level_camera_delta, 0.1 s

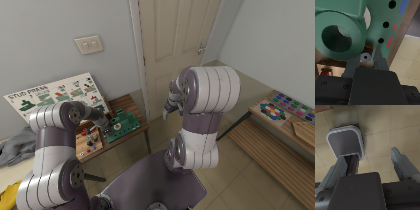R 92 541 368, 0 100 0, 86 0 52, 94. L -337 704 327, -1 100 1, 52 1 -85, 29. Base. Camera 737, 0 77 64, 100 0 0

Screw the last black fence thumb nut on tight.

R502500500500500500500 L498500507500500500499
